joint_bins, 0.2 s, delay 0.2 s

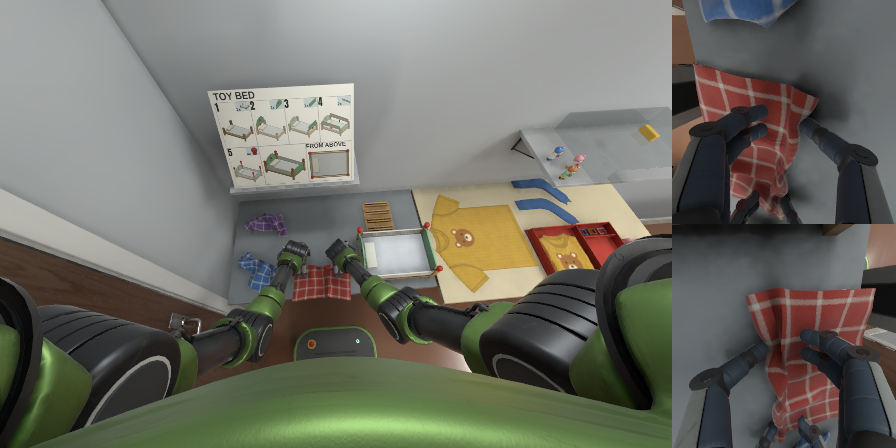R joints -30 10 52 -20 -40 -138, 430 -32 24, -24 0 -97, -97 0 24, 34, tips 0 -26 145, 12 26 146, -12 26 146. L joints -16 5 58 -12 -38 -156, 438 123 23, -24 0 -97, 97 0 -24, 34, tips 0 26 145, 12 -25 146, -12 -25 146. Torso joints 836. Base. Camera 98 -3 1063, 47 -3 -88, -6 -100 0

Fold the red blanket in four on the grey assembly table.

127 125 132 128 127 129 74 128 128 128 128 128 128 128 128 128 128 126 131 128 127 128 74 128 128 128 128 128 128 128 128 128 128 128 128 128
